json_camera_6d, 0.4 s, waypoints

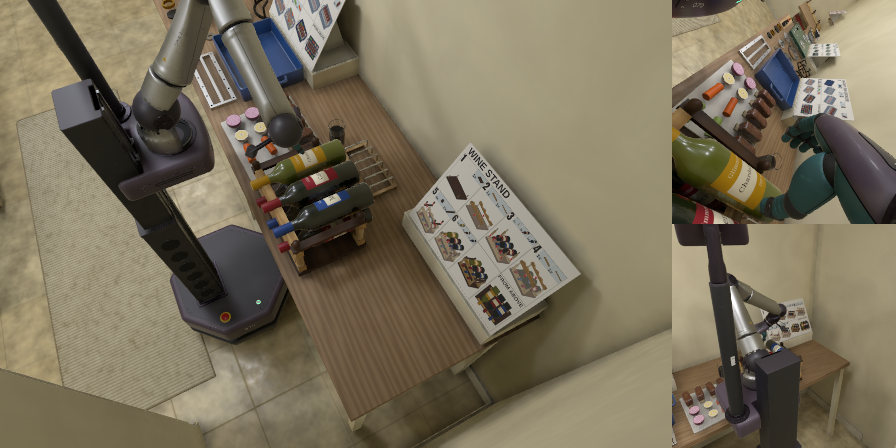R -116 -239 1214, 28 27 92, -43 -82 37, 75, tips 15 2 124, 21 92 125, 4 92 126, -12 93 122, -28 94 107. Base. Camera 1255, -2 -49 -87
{"arm": {"position": [-0.116, -0.239, 1.214], "rotation": [-0.859, 0.498, 0.116, -0.427, -0.823, 0.374], "gripper": 0.075, "thumb": [0.015, 0.002, 0.124], "index": [0.021, 0.092, 0.125], "middle": [0.004, 0.092, 0.126], "ring": [-0.012, 0.093, 0.122], "little": [-0.028, 0.094, 0.107]}, "base": [0.000, 0.000, 0.000]}

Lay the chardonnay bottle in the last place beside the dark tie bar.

{"arm": {"position": [-0.166, -0.229, 1.184], "rotation": [-0.859, 0.498, 0.116, -0.427, -0.824, 0.373], "gripper": 0.075, "thumb": [0.015, 0.002, 0.124], "index": [0.021, 0.092, 0.125], "middle": [0.004, 0.092, 0.126], "ring": [-0.012, 0.093, 0.122], "little": [-0.027, 0.094, 0.108]}, "base": [0.000, -0.001, 0.000]}
